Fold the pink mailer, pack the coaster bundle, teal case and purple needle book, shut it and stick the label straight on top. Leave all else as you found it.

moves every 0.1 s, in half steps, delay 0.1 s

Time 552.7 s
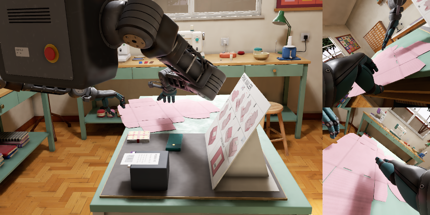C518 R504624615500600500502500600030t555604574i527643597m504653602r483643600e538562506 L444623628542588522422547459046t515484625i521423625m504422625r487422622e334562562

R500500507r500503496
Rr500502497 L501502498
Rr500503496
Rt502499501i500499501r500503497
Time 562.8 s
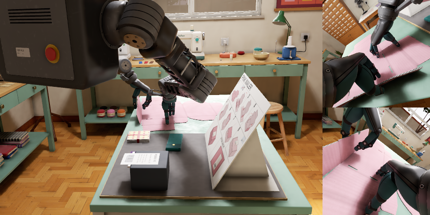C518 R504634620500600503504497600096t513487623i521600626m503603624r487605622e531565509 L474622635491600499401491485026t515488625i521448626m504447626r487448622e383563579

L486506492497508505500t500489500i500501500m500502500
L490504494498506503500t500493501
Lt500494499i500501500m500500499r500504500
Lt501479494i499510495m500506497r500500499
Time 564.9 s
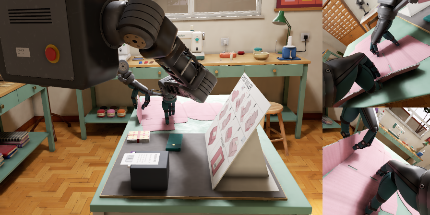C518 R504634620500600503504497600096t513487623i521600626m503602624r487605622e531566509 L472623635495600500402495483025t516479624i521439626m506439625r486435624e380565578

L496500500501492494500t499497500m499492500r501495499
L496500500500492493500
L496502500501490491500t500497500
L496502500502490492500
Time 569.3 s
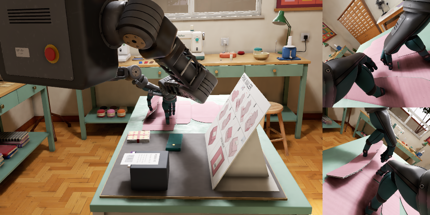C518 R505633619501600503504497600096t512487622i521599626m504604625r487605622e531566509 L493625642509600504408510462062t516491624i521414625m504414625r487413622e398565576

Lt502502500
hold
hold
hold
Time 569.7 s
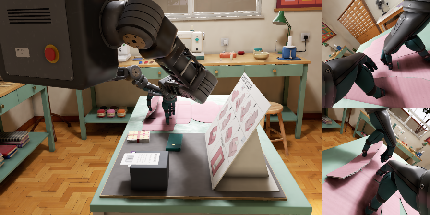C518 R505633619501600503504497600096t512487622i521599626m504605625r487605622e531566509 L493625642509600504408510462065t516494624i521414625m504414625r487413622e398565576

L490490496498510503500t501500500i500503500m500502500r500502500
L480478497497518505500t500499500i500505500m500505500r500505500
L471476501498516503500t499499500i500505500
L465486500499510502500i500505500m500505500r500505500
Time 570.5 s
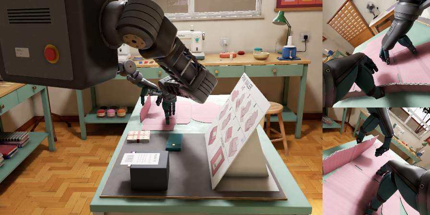C518 R505633619501600503504497600096t512487623i521599626m504605625r487605622e531566509 L485621641505600502403505476056t515494624i521424625m505422625r488422622e392564578

L488504497499512506500i500505500m499504500r500505500
L485506498499512506500i500505500m500504500r500505500
L487504499500512507500i500505500m500504500r500505500
L488504497500512507500i500505500m500504500r500505500
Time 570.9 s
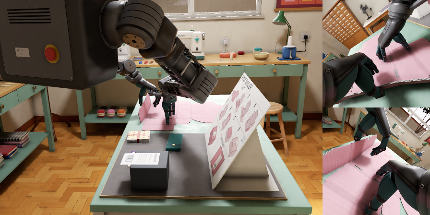C518 R505633619501600503504497600096t512487622i521599626m504605625r487605622e531566509 L483622641500600501401500485050t515494624i521430625m504427625r488428622e393562579

L488504497499512506500i500505500m500504500r500505500
L488504497499512506500i500505500m500504500r500505500
L489504498499512506500i500505500m500504500r500505500
L488504497499512506500i500505500m500504500r500505500
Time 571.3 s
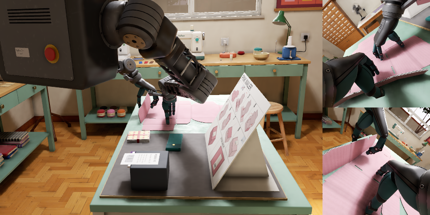C518 R505633619501600503504497600096t512487622i521599626m504605625r487605622e531566509 L480623640496600501400496494044t515493624i521436625m504432625r488434622e394561580

L488504497500512507500i500505500m500504500r500506500
L487504499500512507500i500505500m500504500r500506500
L487504499499512506500i500505500m500504500r500506500
L488504497499512506500i500505500m500504500r500506500
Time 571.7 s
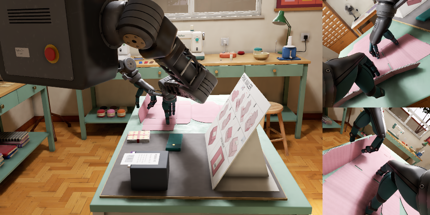C518 R505633619501600503504497600096t512487623i521599626m504605625r487605622e531566509 L478624640491600501400491502039t515493624i521442625m504437625r488441622e396559581

Li500505500m500504500r500506500
Li500505500m500504500r500505500
Li500504500m500504500
Lm500504500
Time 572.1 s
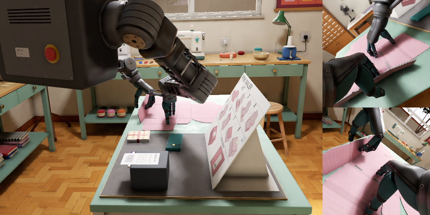C518 R505633619501600503504497600096t512487622i521599626m504605625r487605622e531566509 L476624639489599501401489507034t515493624i521447626m504442625r487448622e397558581

Lm500504500
Lm500504500
L499500502m500504500
L501500503t500487500i500503499m500501500
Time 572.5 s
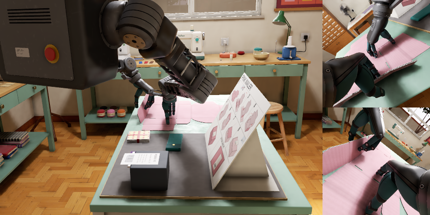C518 R505633619501600503504497600096t512487622i521599626m504605625r487605622e531566509 L477624639489599501401489507031t515493624i521449626m504447625r488449622e397558581

Lt501476498i499508497m500502499
Lt502467494i499513494m501505497
Lt503469492i498518492m501508496r500504500
L497500501t502480494
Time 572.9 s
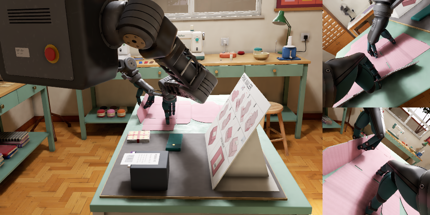C518 R505633619501600503504497600096t512487622i521599626m504605625r487605622e531566509 L477624640489599501401489507002t516470622i520455624m504451623r487449622e397558581

Lt501483495i498516492m500506499
Lt501480494m500507499
Lt501479493
hold
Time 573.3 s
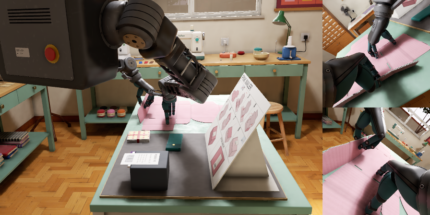C518 R504633619501600503504497600096t513487623i521599626m504605625r487605622e531566509 L477623640490599501401490507000t516469623i521456624m504455623r487453622e397558581

hold
R499464497
R499424497500500500500t502508502i500498499m500496500r500490500 L495504497501498503500
R507404497500496500500t501515503i500493500m500493500 L502500485501484503500
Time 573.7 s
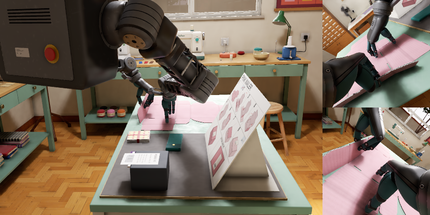C518 R504629619500600503504497600096t514490623i521599626m504605625r487605622e532565509 L477623640490599501401490507000t516469623i520456623m504455624r487453622e397558581

R516416493500492500500t501525504i500487501m500491500 L512496472499470502500
R533438485498484499500t500509500i500495499m500492500r500495500e543466487 L518494464499462502500t502477492m501507496
R549456481498474499500t500504498i500492499m500488500r500489500 L523494467500462500500
R563470478497468501500i500494499m500488500r500489500 L525496475500462500500i498513493m501508495r501505497
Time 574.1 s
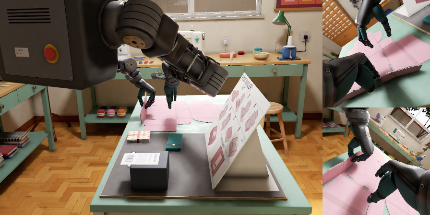C518 R509613617501600503495497600068t515508626i521589626m504595625r487594622e540560507 L479622634488599499402488486000t515469623i520457623m504455624r487452622e392562579

R567476475499464502500t500504499i500490500m500488500r500489500 L525498475500460500500
R565478474497464501500t500509500i500495500m500489500r500496500 L525500471500460500500e495512490
R567478475498464499500t500504500i500495500m500495500r500495500 L525500466500462500500
R567478475498464499500t500503500i500497500m500496500r500496500 L525500466500462500500t504476492i498512494r501503499
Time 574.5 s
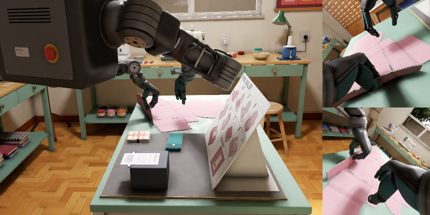C518 R522608612500600501471499596053t515512625i521580626m505580625r487582622e549553502 L485622628489599496409489460000t515469623i521457623m505455624r487453621e390565577

R567478475498464499500t500503500i500497500 L527500460500460500500
R565478474497464501500t500506500i500497500m500498500 L526502455500460500500
R567478475497464501500t501517498i500491499m500494499 L528500451500462500500
R565480474498464499500t500504500i500497500m500498500 L527500448500462500500
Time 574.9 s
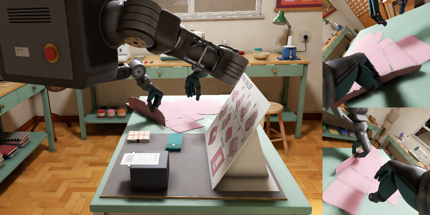C518 R536603607500600500447500585045t515517625i521577626m505577625r487578622e553549499 L490622620491599493423489437000t515469623i520457623m505455624r488453622e392569573

R561480477498468499500t500497500i500502500m499501500 L528500447500460500500m500509495
R540486485500480500500 L527500444500460500500
R515494495500492500500 L528500440499462502500
Rm500501500 L524500437499462502500
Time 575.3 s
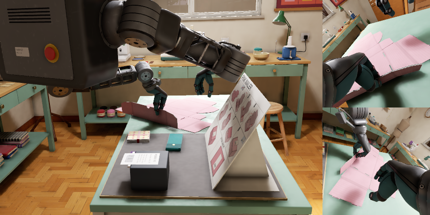C518 R547599604500600500432500574044t515517624i521577625m504577625r487578622e554546500 L497622609494599491444489418000t515469623i520457623m505455624r488453622e397573567

L524502437502462501500
L526500439502462501500
L525500440500460500500e543504468
L524502446500460500500t504476491i498511494m501510494r500502499e541496478
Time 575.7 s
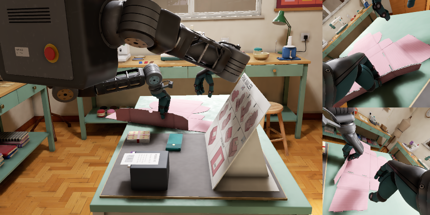C518 R547600603500600500432500573046t515516624i521577625m504577625r487578622e554546500 L502622596496599490468489406000t515469623i520457623m505455624r488454622e405576560

L523504455499462502500e543488487
L522506464499462502500e546482491
L522510471500464500500e543480491
L514508485500476500500e528486493
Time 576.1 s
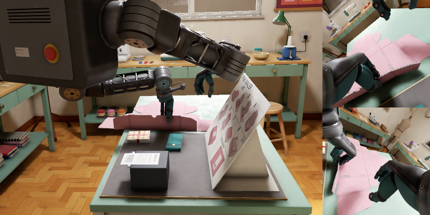C518 R547600604500600500432500574046t515516624i521577625m504577625r487578622e554546500 L507623587499599489495489401000t516469623i521457623m504456624r487454621e414574556

L504508493e512494496
hold
Lm502510493r501500500
Lt502482495i498508496m502508495r501500500
L498506499t501494499i499503499m501503499r499500500
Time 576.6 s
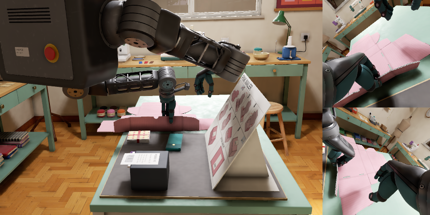C518 R547600604500600500432500574046t515516624i521577625m504577625r487578622e554546500 L508623586500599489502489401000t516469623i521457623m504456624r488454621e417572556

Lt500501500i500499500m500499500r499499500e496496510
L498504499t500503500i501497501m499496500r499497500
Lt500504499i501495500m499494500r500494500e498492515
L500500500t500515500i502476502m498471503r498475502
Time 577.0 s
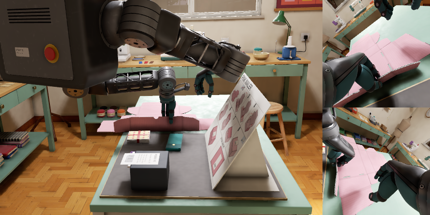C518 R547600604500600500432500574046t515516624i521577625m504577625r487578622e554547500 L508623586500599489502489401003t515473624i521455624m504454624r487453621e417571557

L499490502t500520500i501472502m499471501r498470502e497486520
R500500500 L499456502t500513501i500478502m501477501r500477500e496470537
L496422507501502498500t500502500i498485500m502490499r502489499e491454560
L480426518507510497500t500495500r502497499e468458567
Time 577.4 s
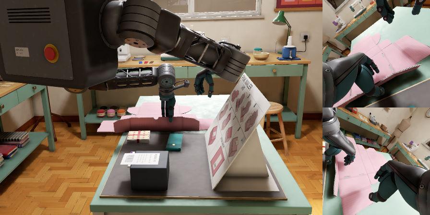C518 R547600603500600500432500574046t515516624i521577625m504577625r487578622e554546500 L508618586500599489502489401048t515490624i522429626m503425625r486424622e417568562

L457454532510520495500t500495500e437480560
L439482542514528492500e409498552
L431498551515530491500e392510539
L427504554518532490500e384510532
